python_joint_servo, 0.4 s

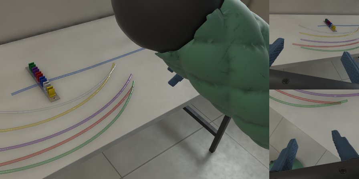R joints 128 -11 106 132 89 83 -127, 499 -566 949, 49 18 -85, 21 -97 -9, 66. L joints 36 21 -26 129 -133 64 -1, 709 -11 977, 60 -78 -19, -80 -58 -13, 110. Torso joints 481. Camera 471 120 1475, 15 -73 -67, -95 -28 10
right.servo_j([2.240, -0.199, 1.851, 2.306, 1.546, 1.452, -2.212])
right.gripper.move(0.066)
left.servo_j([0.636, 0.367, -0.452, 2.254, -2.320, 1.111, -0.020])
left.gripper.move(0.110)
torso.move(0.481)

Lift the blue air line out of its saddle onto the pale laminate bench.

right.servo_j([2.223, -0.168, 1.948, 2.161, 1.577, 1.499, -2.374])
right.gripper.move(0.049)
left.servo_j([0.637, 0.367, -0.452, 2.254, -2.319, 1.111, -0.020])
